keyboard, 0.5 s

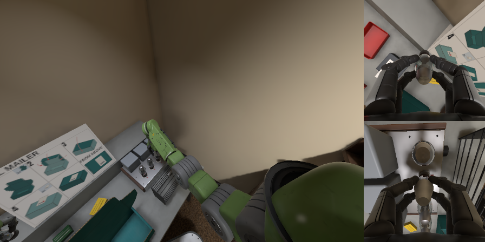R -166 719 463, 0 100 0, 82 0 -57, 17, tips 19 -17 145, 18 16 145, -18 16 145, -18 -18 145. L -615 571 40, -40 90 14, -9 -19 98, 20, tips 19 17 146, 18 -18 146, -18 -17 146, -18 16 146. Base. Camera 869, 0 67 74, 100 0 0

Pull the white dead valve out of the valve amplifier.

R> r68 x15 L> d63 r24 w87 i9 q9 l5 x15 thumb 0 -7 -4 index 0 9 -7 middle 0 10 -8 ring 0 -9 -7
